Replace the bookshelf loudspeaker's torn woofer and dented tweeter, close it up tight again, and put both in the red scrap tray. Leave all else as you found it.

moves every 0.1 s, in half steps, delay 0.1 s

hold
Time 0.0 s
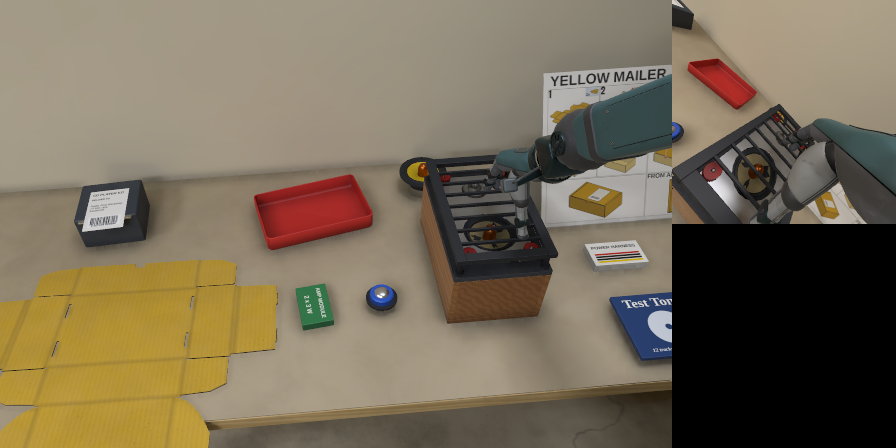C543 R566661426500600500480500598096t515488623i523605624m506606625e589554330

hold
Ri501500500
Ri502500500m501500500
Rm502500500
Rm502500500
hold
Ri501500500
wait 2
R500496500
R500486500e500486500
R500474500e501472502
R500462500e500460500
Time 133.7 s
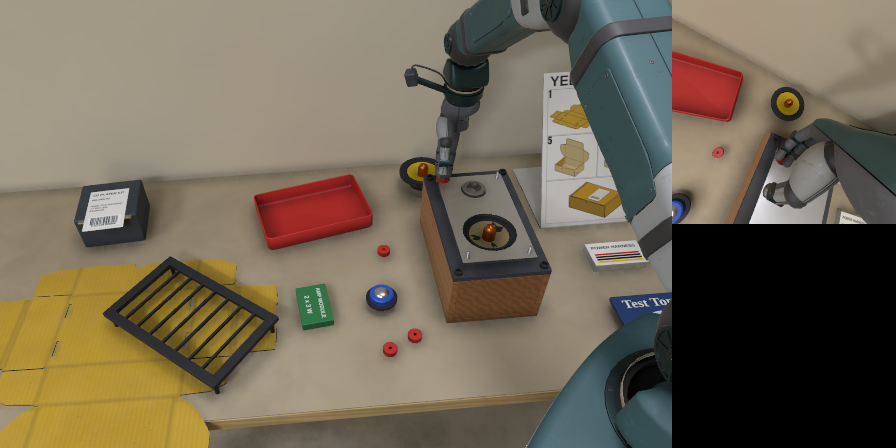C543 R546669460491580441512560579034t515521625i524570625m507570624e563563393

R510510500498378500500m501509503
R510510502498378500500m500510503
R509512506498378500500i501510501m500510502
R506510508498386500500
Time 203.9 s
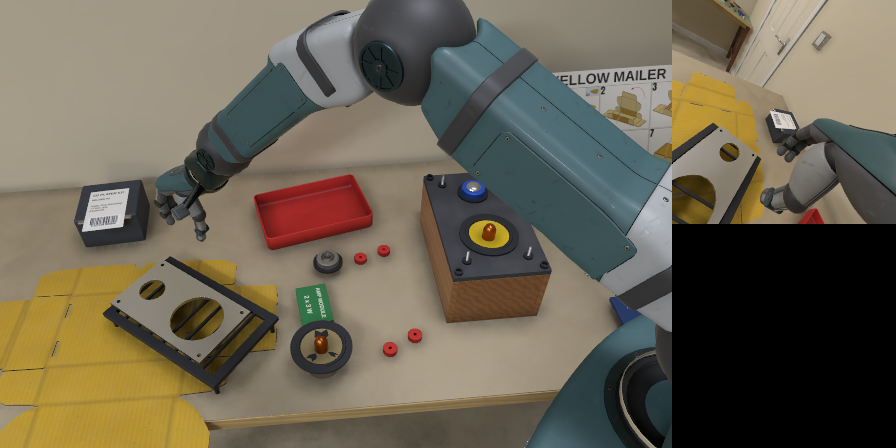C543 R435666423496600502422495563050t515515624i524579625m506580625e516560364

R453576457500490502500
R474594473
R489596487
R499580496
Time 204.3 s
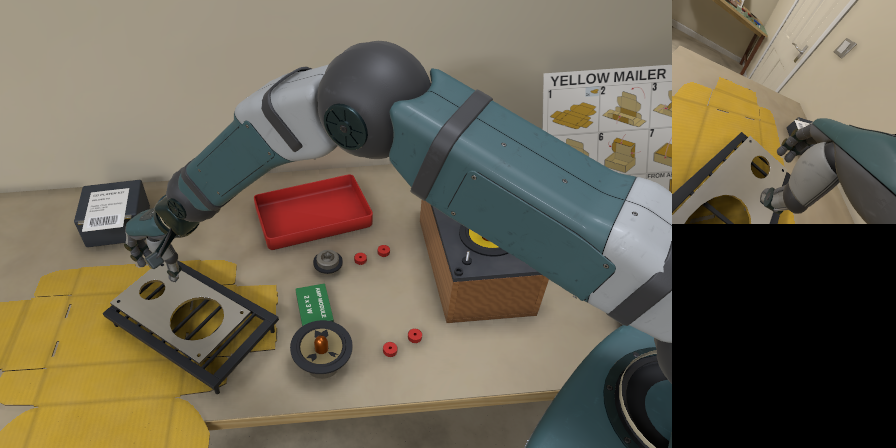C543 R425678414496600502418495557050t515515624i524579625m507580625e508573362

R500554500
R502528500
hold
hold
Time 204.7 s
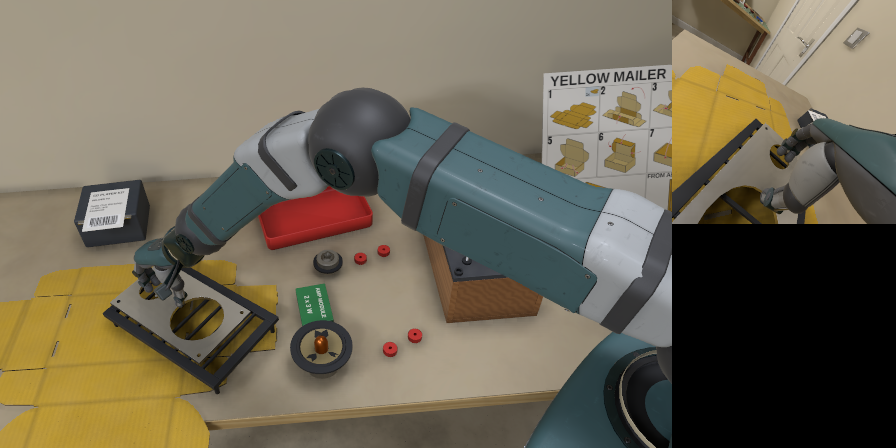C543 R424694413495600502418495557050t515515624i524579625m506580625e506583363

R500498500
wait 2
R500512500
R502524500500502502500
R502526500
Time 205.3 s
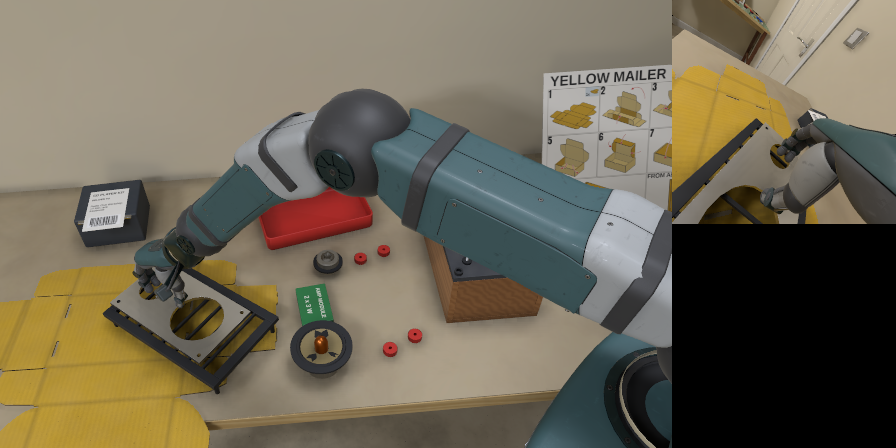C543 R424695413495600502418495557050t515515624i524579625m506580625e506583363

R502520500
R500510500
hold
hold
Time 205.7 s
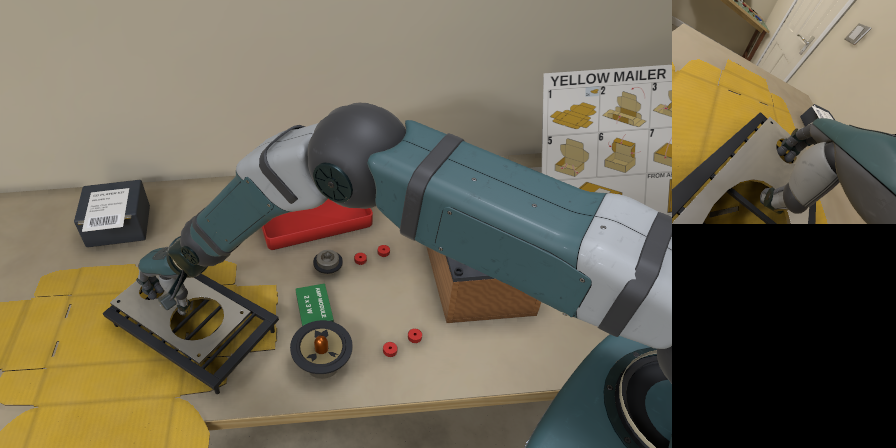C543 R424699413494600502419494558050t515515624i524579625m507580625e506587363

Rt500505500i500495500m500496500
hold
Rt500505500i500495500m500496500
Rt499500500i500495500m500496500
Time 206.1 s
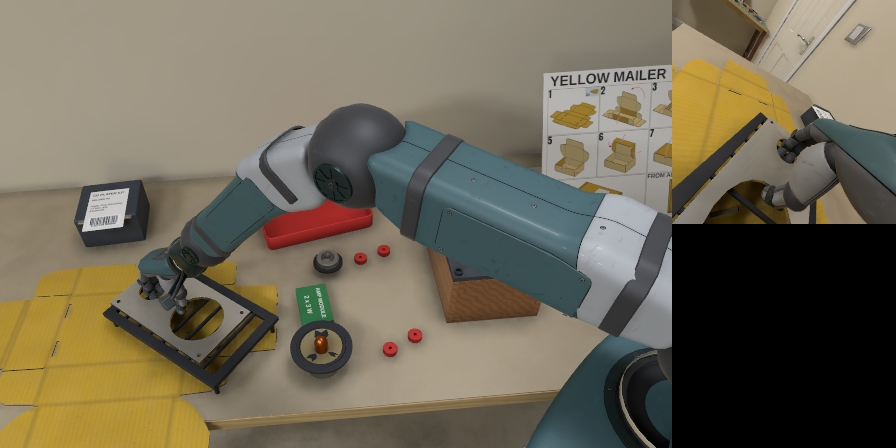C543 R424699413494600502419494558043t515518624i524575626m506576625e506587363

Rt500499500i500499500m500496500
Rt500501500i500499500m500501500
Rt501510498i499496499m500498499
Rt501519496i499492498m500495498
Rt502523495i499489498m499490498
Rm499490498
